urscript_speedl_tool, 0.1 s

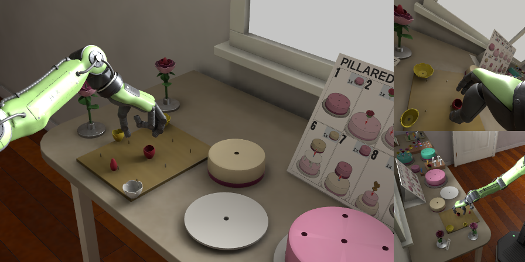R -137 658 1070, 1 100 0, 99 -2 12, 50, tips 15 14 125, 24 79 125, 6 79 125, -10 40 66. Base. Camera 734, 0 52 85, 100 0 0

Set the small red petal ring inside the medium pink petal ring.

speedl(in_tool([-0.036, 0.039, 0.023, 0.00, 0.00, 0.16]), a=5)
rq_move(122)
set_thumb([0.000, 0.000, 0.000])
set_index([0.000, 0.000, 0.000])
set_middle([0.000, 0.000, 0.000])
set_ring([0.000, 0.000, 0.000])
set_base([0.000, 0.000, 0.00])
